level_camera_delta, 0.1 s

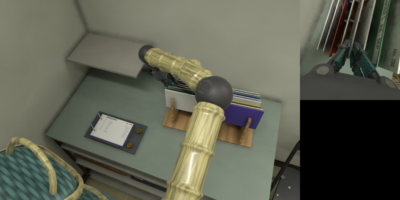R 15 990 807, 49 85 -18, -33 -1 -94, 12. Base. Camera 1213, -9 80 59, 99 11 0

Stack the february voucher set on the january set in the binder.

R500499499500500500488 B500500500
